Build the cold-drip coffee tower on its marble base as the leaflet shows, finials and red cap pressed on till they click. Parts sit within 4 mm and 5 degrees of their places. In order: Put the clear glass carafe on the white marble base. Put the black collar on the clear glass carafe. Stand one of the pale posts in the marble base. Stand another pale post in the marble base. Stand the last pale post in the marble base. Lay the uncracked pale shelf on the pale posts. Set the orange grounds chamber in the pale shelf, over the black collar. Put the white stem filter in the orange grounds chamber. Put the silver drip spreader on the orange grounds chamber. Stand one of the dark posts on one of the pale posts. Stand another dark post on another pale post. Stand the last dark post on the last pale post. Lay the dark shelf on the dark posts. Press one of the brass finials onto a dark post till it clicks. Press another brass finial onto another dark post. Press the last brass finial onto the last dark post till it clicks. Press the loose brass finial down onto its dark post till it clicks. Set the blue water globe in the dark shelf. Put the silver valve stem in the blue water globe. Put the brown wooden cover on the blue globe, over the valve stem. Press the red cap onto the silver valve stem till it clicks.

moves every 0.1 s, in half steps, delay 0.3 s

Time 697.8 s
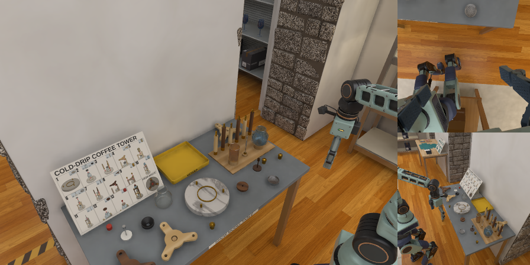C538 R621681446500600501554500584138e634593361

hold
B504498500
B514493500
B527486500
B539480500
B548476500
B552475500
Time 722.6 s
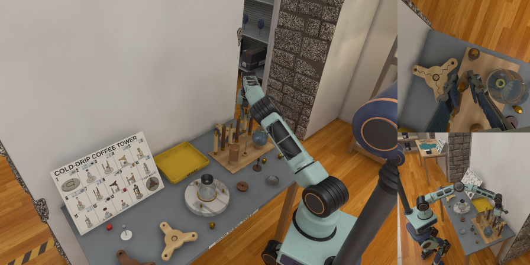C538 R564725577507597524596500471020e560648473

R463472415498478499500e471428422
R438480421498474499500e475444427
R420486431498476499500e474462437
R416488436497478500500
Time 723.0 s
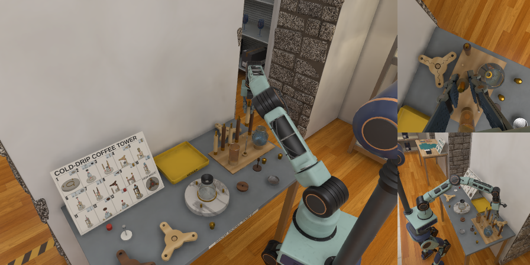C538 R564709567504597525598500481020e558632462

R417492431497480500500
R421498429498482499500
R423502426500482500500
R425506425499480502500
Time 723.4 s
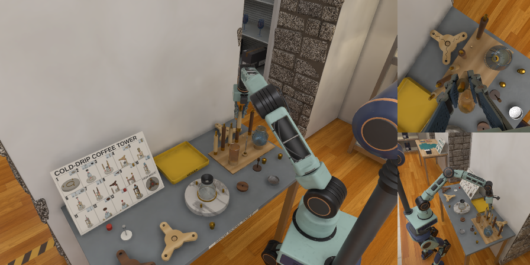C538 R549706551500597525600500499020e553622447

R432510423497478500500e491480446
R431514420498476499500
R432518416500478500500
R438518418499478502500
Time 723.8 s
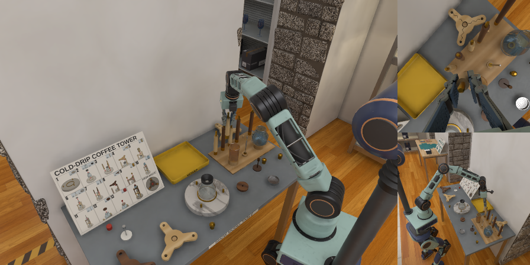C538 R532706535497597525599500513020e551615434

R439520416497478500500
R439522416498480499500
R438524415500480500500
R441522418499480502500
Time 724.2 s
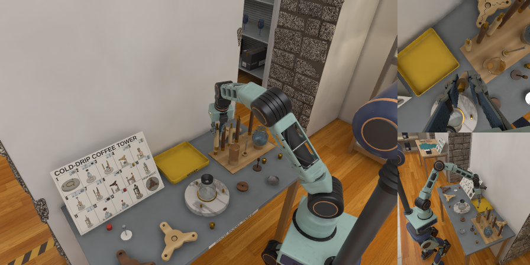C538 R517710517492597524595500530020e550611423

R443522419497480500500e494498464
R446522421498480499500
R456518437500484500500
R469510456499490502500
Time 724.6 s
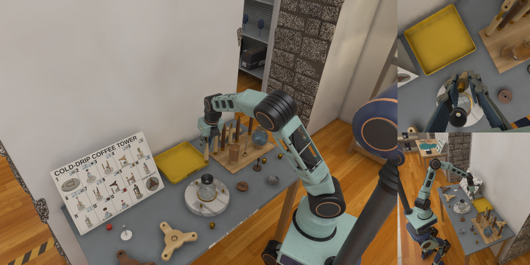C538 R504715499489597523590500544020e550609414

R484506476
R494502492500498500500
hold
hold
